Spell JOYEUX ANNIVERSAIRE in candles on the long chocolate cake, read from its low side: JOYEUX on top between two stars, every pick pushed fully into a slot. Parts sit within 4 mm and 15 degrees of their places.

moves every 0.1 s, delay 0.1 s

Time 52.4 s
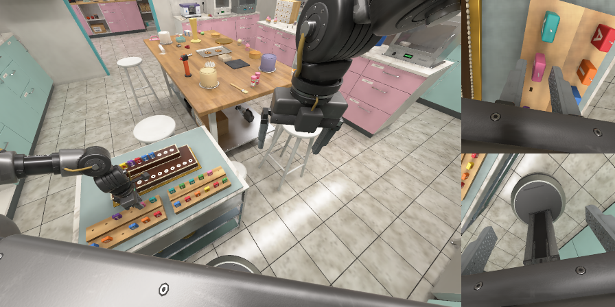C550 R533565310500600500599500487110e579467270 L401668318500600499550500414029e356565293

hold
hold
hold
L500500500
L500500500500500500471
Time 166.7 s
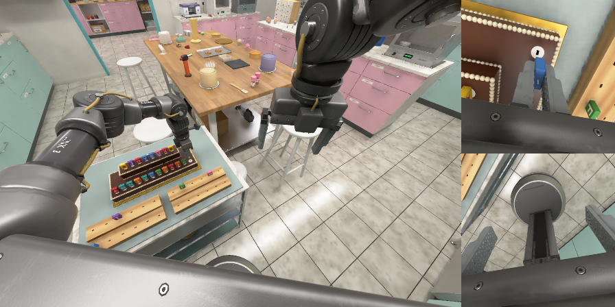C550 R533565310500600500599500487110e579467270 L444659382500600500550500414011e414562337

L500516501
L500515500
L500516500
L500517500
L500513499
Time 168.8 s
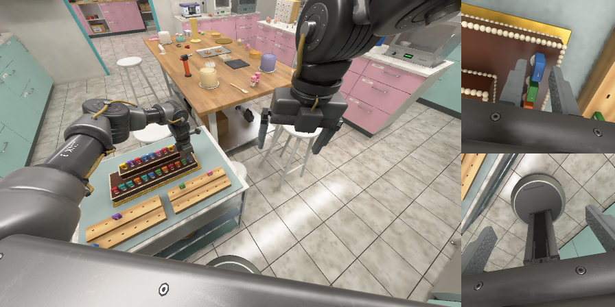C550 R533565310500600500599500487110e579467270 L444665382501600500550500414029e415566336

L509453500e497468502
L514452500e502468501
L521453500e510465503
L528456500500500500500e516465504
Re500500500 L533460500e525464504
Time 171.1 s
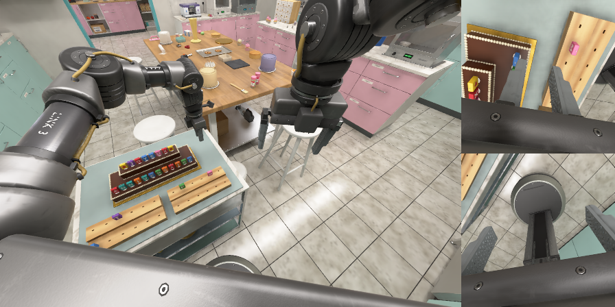C550 R533565310500600500599500487110e579467270 L464627382500600500550500414029e425539339

done
